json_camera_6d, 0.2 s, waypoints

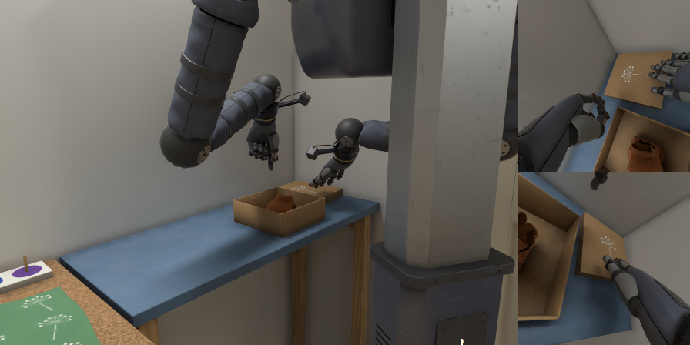R 219 74 1105, 22 95 24, -32 -16 93, 29, tips 56 104 75, 27 143 97, 4 153 102, -17 142 101, -39 121 88. L 30 -13 1073, 6 100 2, 14 1 -99, 0, tips 33 -78 95, 29 -110 122, 5 -40 64, -10 -37 59, -22 -37 55. Base. Camera 357, -3 -97 -22
{"right": {"position": [0.219, 0.074, 1.105], "rotation": [-0.921, 0.281, -0.268, -0.322, -0.165, 0.932], "gripper": 0.029, "thumb": [0.056, 0.104, 0.075], "index": [0.027, 0.143, 0.097], "middle": [0.004, 0.153, 0.102], "ring": [-0.017, 0.142, 0.101], "little": [-0.039, 0.121, 0.088]}, "left": {"position": [0.030, -0.013, 1.073], "rotation": [0.988, -0.064, 0.144, 0.145, 0.012, -0.989], "gripper": 0.000, "thumb": [0.033, -0.078, 0.095], "index": [0.029, -0.110, 0.122], "middle": [0.005, -0.040, 0.064], "ring": [-0.010, -0.037, 0.059], "little": [-0.022, -0.037, 0.055]}, "base": [0.000, 0.000, 0.000]}

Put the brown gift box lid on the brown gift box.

{"right": {"position": [0.210, 0.084, 1.116], "rotation": [-0.922, 0.279, -0.268, -0.323, -0.170, 0.931], "gripper": 0.029, "thumb": [0.055, 0.104, 0.075], "index": [0.027, 0.143, 0.097], "middle": [0.004, 0.153, 0.102], "ring": [-0.018, 0.145, 0.098], "little": [-0.040, 0.124, 0.084]}, "left": {"position": [0.031, -0.013, 1.073], "rotation": [0.988, -0.065, 0.144, 0.145, 0.012, -0.989], "gripper": 0.000, "thumb": [0.033, -0.078, 0.094], "index": [0.029, -0.109, 0.122], "middle": [0.005, -0.040, 0.065], "ring": [-0.010, -0.037, 0.059], "little": [-0.021, -0.037, 0.055]}, "base": [0.000, 0.000, 0.000]}
